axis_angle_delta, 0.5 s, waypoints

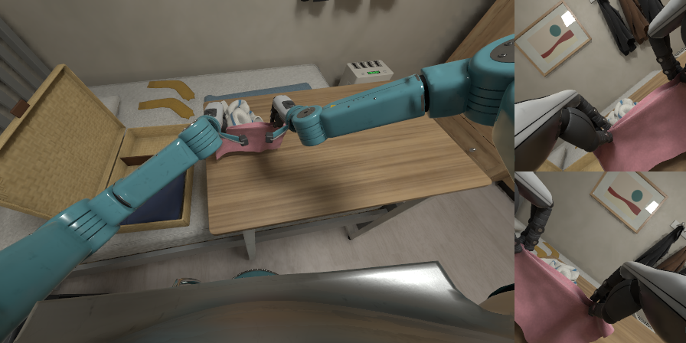R 599 -104 398, 38 13 -91, 92 7 39, 0, tips 14 32 125, 22 47 125, 3 48 126. L 587 62 399, 39 -8 -92, -92 -6 -39, 0, tips 16 -34 124, 22 -50 126, 4 -49 126. Base. Head -5 58. Camera 135 -6 837, 53 -5 -85, -9 -100 0

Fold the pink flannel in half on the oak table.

right position: -2.6 -0.2 -3.0; rotation: -0.01 0.99 0.10 3.1; thumb: 0.7 4.0 -1.9; index: -0.4 -2.3 -1.3; middle: 0.2 -1.4 -0.8
left position: -2.7 -0.2 -2.9; rotation: -0.17 0.98 -0.02 0.4; gripper: 0.0; thumb: 0.4 -3.8 -1.9; index: -0.5 2.7 -1.5; middle: 0.2 1.3 -0.8
base: 0.0 0.1 0.0
head: -0.9 0.2
